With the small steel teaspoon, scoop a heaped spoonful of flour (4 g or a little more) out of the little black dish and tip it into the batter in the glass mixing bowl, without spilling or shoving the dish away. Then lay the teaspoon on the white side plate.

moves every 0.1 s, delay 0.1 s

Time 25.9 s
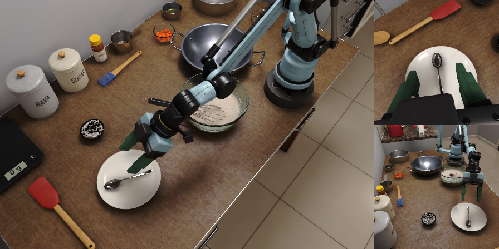C557 R465673336433568471461500592061

R503490501
R501497501
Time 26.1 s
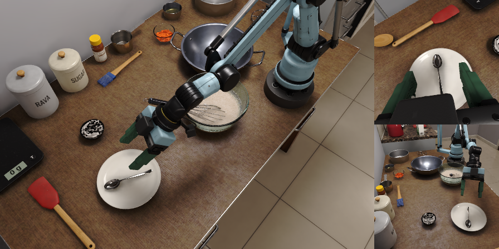C557 R466669337433568471461500592077

hold
hold
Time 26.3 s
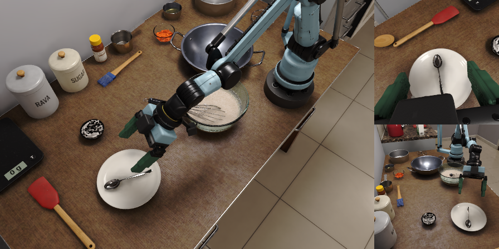C557 R466668337433568471461500592094

hold
hold
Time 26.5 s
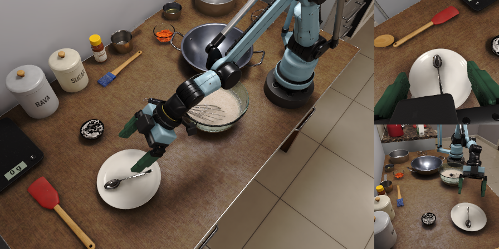C557 R466668337433568471461500592094

hold
hold
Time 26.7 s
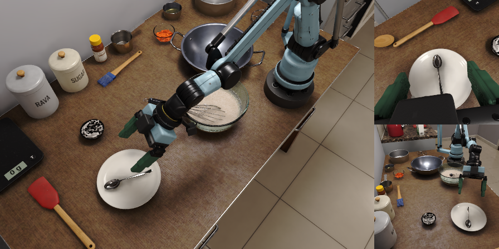C557 R466668337433568471461500592094

hold
hold
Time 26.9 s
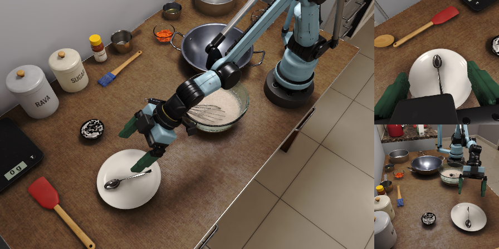C557 R466668337433568471461500592094

hold
hold
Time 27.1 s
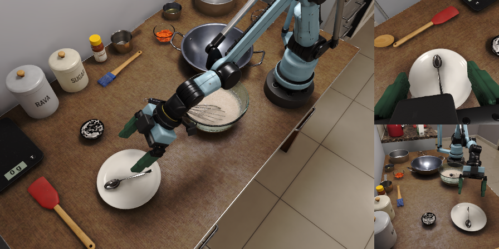C557 R466668337433568471461500592094

hold
hold
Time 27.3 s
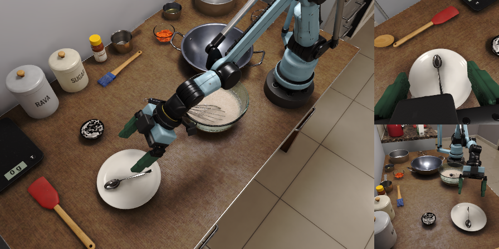C557 R466668337433568471461500592094

hold
hold
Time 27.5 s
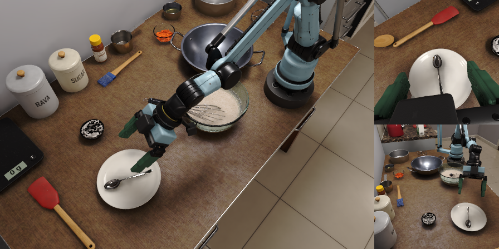C557 R466668337433568471461500592094

hold
hold
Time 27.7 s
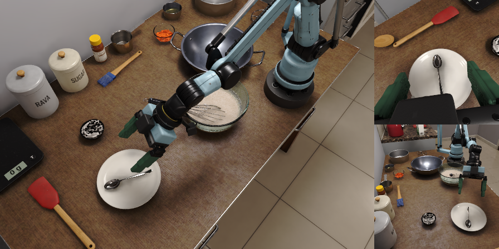C557 R466668337433568471461500592094

hold
hold
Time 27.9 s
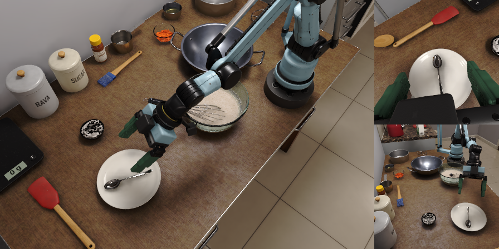C557 R466668337433568471461500592094

done
